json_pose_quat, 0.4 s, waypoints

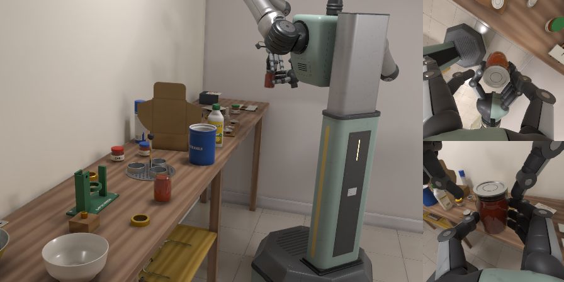R 454 -6 226, 30 93 -20, 95 -31 0, 47, tips 0 -33 144, 23 32 147, 0 32 147, -23 32 147. L 451 2 275, -5 7 -100, 95 -30 -7, 68, tips 0 44 143, 23 -100 132, 0 -42 142, -23 -102 130. Base. Camera -1400 1315 590, 84 -45 -29, -46 -89 4
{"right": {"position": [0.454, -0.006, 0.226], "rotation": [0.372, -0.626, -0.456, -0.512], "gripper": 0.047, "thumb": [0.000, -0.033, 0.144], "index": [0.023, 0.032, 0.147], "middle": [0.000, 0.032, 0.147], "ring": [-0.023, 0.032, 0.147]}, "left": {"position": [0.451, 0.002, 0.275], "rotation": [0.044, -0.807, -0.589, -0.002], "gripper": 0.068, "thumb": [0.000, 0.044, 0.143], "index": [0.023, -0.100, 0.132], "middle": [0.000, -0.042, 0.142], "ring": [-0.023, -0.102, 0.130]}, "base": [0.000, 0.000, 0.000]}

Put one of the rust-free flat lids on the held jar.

{"right": {"position": [0.454, -0.007, 0.226], "rotation": [0.370, -0.626, -0.457, -0.512], "gripper": 0.032, "thumb": [0.000, -0.001, 0.133], "index": [0.023, 0.014, 0.142], "middle": [0.000, 0.013, 0.142], "ring": [-0.023, 0.014, 0.142]}, "left": {"position": [0.451, 0.001, 0.303], "rotation": [0.045, -0.807, -0.589, -0.001], "gripper": 0.070, "thumb": [0.000, 0.045, 0.143], "index": [0.023, -0.103, 0.128], "middle": [0.000, -0.041, 0.143], "ring": [-0.023, -0.103, 0.129]}}
